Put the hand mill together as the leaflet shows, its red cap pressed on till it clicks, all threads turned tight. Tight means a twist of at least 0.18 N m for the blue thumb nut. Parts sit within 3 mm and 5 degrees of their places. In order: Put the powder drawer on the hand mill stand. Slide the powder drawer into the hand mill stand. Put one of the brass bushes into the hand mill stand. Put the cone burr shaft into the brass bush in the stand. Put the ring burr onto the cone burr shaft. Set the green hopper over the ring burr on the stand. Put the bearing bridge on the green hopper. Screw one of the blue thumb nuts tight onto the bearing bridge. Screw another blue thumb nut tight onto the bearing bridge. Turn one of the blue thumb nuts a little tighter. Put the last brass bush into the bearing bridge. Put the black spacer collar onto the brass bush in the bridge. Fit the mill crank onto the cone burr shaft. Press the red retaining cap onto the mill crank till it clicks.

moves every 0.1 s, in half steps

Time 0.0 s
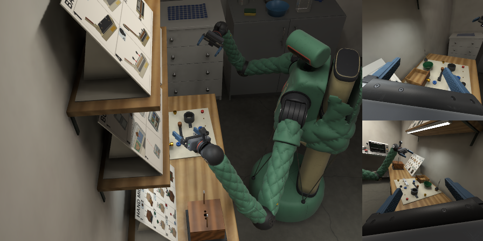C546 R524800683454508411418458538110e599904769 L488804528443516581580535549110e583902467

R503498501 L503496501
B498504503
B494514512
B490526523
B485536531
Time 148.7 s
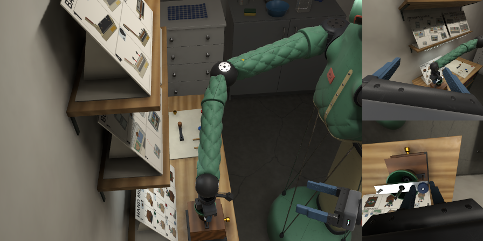C546 R510827431500600500529500404035e537739552 L568704376413516547550535579110e680802363

R503494501498394501500e508510479
R503498503500394500500
R501496504500394500500
R503498503500392500500e509516476
R501496502500392500500
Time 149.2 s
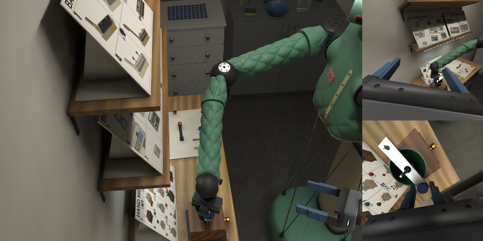C546 R510827431500600500596500473035e537740552 L568704376413516547550535579110e680802363

R501494502500394500500e510510478
R503496503498394501500
R503494503498394501500e507512483
R503496503500394500500
R501496502500394500500e510510474
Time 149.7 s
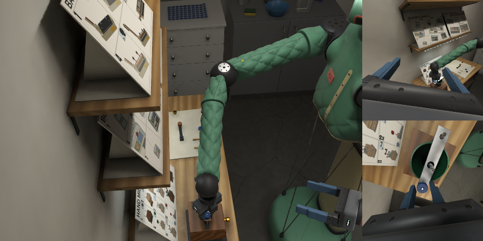C546 R510826431501600500575499567035e537740552 L568704376413516547550535579110e680802363

R503498501500394500500
R503496503499394503500
R503498503498394501500e507512483
R501496504500392500500
R501496502500392500500e510510480
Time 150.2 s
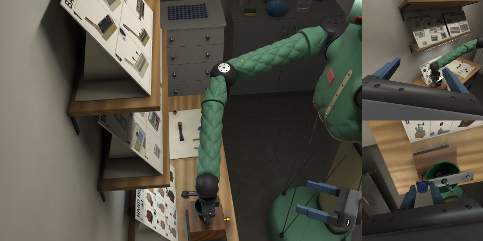C546 R510827431500600500483500599035e537741552 L568704376413516547550535579110e680802363

R503496501500396500500
R503496503500394500500e510512478
R503498503500394500500
R501496504498402501500e507512483
R501498504498436501500
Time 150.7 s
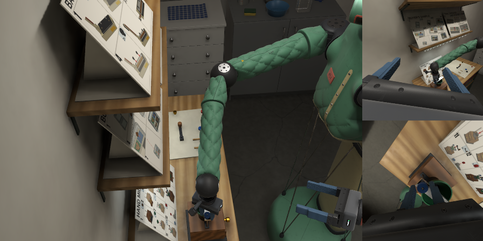C546 R510827431500600500410500544035e537741552 L568704376413516547550535579110e680802363

R501496504
R503494503500498500500
R503496503500500500465
hold
hold
hold
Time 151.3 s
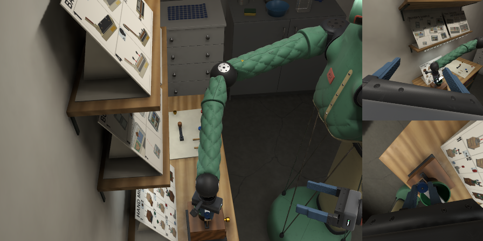C546 R510827431500600500409500541026e537741552 L568704376413516547550535579110e680802363

hold
hold
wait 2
R503496501500544500500
R503496501500588500500e510510478
R501496502500602500500
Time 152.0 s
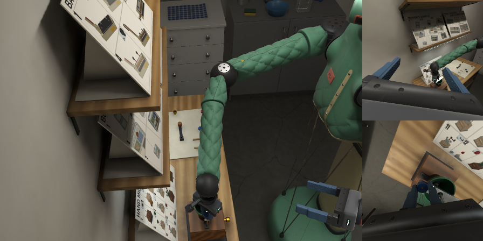C546 R510827431500600500433500574026e537741552 L568704376413516547550535579110e680802363

R501496504500604500500e508508480
R501496504500606500500
R501496504500606500500e508508480
R501496504500604500500
R501496504500604500500e509508476
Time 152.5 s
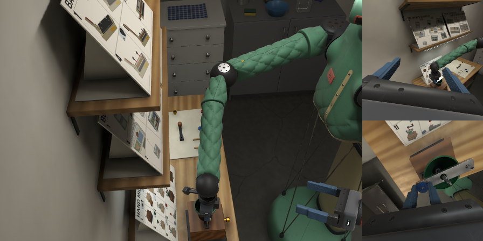C546 R510827430500600500525500597026e537741552 L568704375413516547550535579110e680802363

R501496504500604500500
R501496504500604500500e509508476
R501496504500604500500
R501496504502606499500e510508474
R502496506502606499500
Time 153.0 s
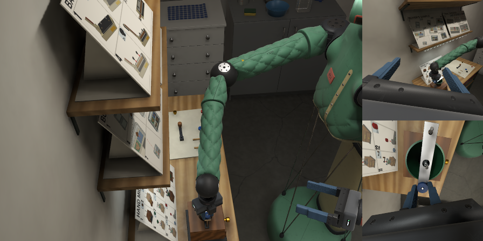C546 R510827430500600500595500532026e537740552 L568704376413516547550535579110e680802363

R502496506500596500500
R502496506500558500500e508508480
R502496506500522500500
hold
hold
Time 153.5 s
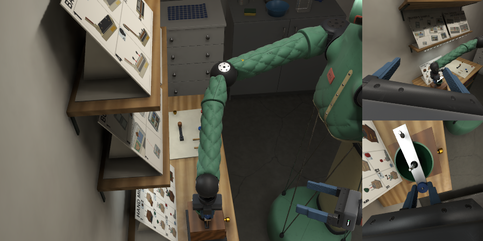C546 R510827430500600500600500496026e537740552 L568704376413516547550535579110e680802363

R502496506502500499510
hold
R504496505500498500500
hold
R503492501
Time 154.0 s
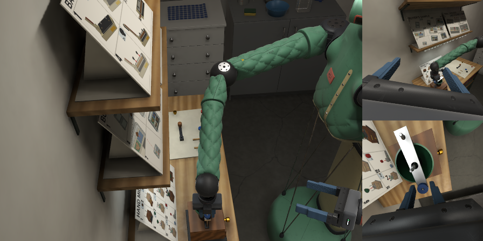C546 R510826431500600500600500496036e537740552 L568704376413516547550535579110e680802363

R503476501
R502460506500498500510
R502454525500492500500
R504458551500484500500
R503472581500478500500e482486560
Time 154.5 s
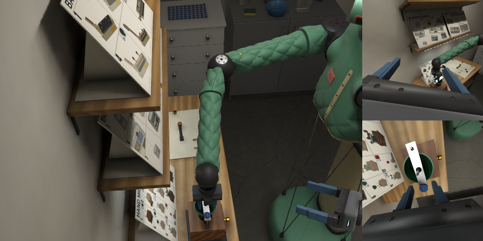C546 R510817438500600500600500505046e534735559 L568704375413516547550535579110e680802363

R501490602500474500500e480488576
R501506613500472500500e481502586
R502514611500472500500e486508582
R503520606502472499500e491514583
R503518606502472499500e494510580
